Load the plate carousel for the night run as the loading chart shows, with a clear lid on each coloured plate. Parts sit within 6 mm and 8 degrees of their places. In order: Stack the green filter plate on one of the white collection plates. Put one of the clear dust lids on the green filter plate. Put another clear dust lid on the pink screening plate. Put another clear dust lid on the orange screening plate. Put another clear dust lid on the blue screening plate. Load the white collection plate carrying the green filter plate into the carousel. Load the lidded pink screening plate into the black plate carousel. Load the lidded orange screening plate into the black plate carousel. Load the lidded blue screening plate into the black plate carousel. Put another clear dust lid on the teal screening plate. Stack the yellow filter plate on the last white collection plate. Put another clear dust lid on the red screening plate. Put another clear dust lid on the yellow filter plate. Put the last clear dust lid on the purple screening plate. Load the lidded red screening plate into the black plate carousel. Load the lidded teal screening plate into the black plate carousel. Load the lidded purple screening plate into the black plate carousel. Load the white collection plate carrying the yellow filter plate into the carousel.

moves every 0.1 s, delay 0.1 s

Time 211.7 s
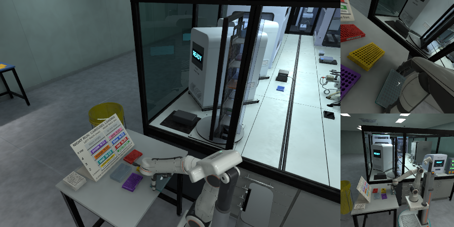C532 R480768474500600500550500587126t521492676i534639678m510640678r486559584l469557576e544661388

R522499525
R520499522
R516499516t501507502m499497500
R512499509
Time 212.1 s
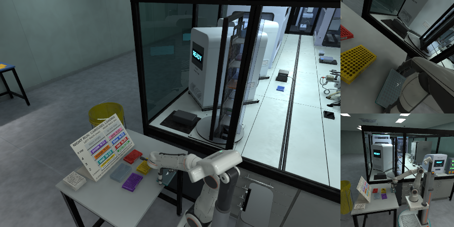C532 R489768484500600499551500586126t521492676i534639678m510640678r486559584l469557576e543661386

R510499503
R508499500
R505499499
hold
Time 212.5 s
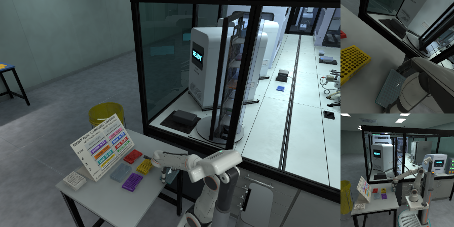C532 R494768485501600501551499586126t521492677i533639678m509640678r486559584l469557576e544662384

hold
hold
hold
hold
R499500501
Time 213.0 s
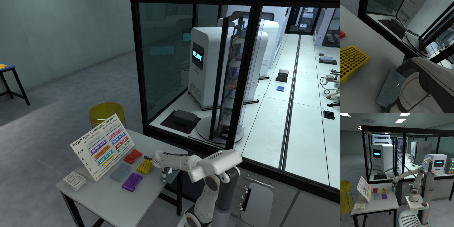C532 R493768485501600501551499586126t521492677i533639678m509640678r485559584l469557576e544661384

hold
hold
hold
Rt500503500i500498500m500499500
Rt499500500i500499500m500499500
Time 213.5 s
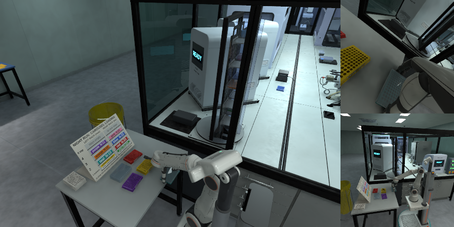C532 R493768485501600501551499586127t521492677i533639678m509640678r486559584l469557576e544661385

Rt500499500i500501500m500501500
Rt500499500i500502500m500502500
Rt500499500i500503500m500503500
Rt500498500i500503500m500503500
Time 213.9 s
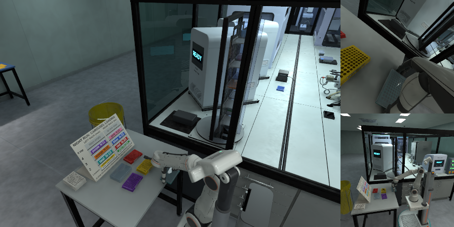C532 R493768485501600501551499586131t521490676i534642678m509642678r486559584l469557576e544661385

Rt500497499i500504500m500505500r500499503l500499502
Rt501498500i500503500m500503500l500500504
Rl500500504
Rr500500503l500501504
